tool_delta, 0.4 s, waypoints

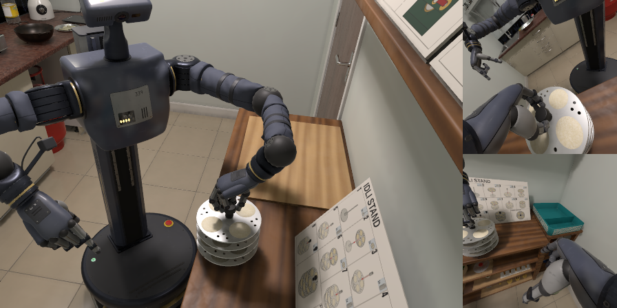R -284 596 510, 34 89 31, 68 0 -74, 64, tips 16 -7 125, 15 99 126, 6 44 74, -10 40 66, -21 37 55. L 31 647 666, 0 100 0, 100 0 -1, 26, tips 15 -25 124, 24 -66 125, 6 -67 125, -10 -43 56, -22 -42 51. Base. Camera 1617, 3 58 81, 100 -5 0

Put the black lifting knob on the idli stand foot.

R500500500500500500499t500500500i500501500m500500500r500500500l500500500 L499501500500500427507t501504500i500495500m500497500r500501500l501501501 B500500500
